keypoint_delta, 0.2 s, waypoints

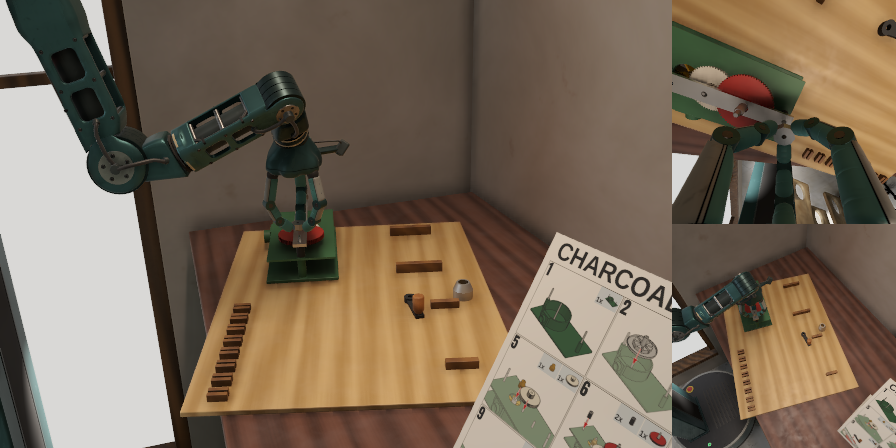R -89 439 1139, 0 100 0, -12 0 -99, 20, tips 0 -17 152, 16 9 152, -16 9 152. Base. Camera 562, -2 37 93, 100 5 0

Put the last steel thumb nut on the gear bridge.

R499502499501500488504500517t500510496i488493494m512493494
